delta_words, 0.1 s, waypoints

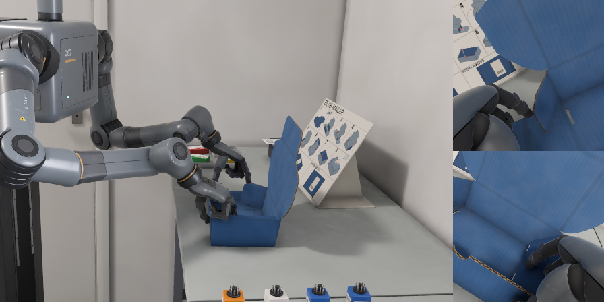R -3 541 1289, 3 98 18, 100 -5 8, 23, tips 23 31 122, 28 97 124, 6 44 73, -13 40 66. L 43 540 1566, 4 99 -15, -97 0 -24, 59, tips 16 5 123, 28 -97 125, 6 -44 75, -13 -40 67. Base. Camera 600, 1 27 96, 100 -5 0

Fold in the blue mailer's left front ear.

R left 1 down 14 away 1 tipaway 1 tipleft 1 close 4t500504499i500500500m500500501r500500501 L right 15 near 56 cw 2 close 1t501499500i500500500m500500500r500500500 B500500500
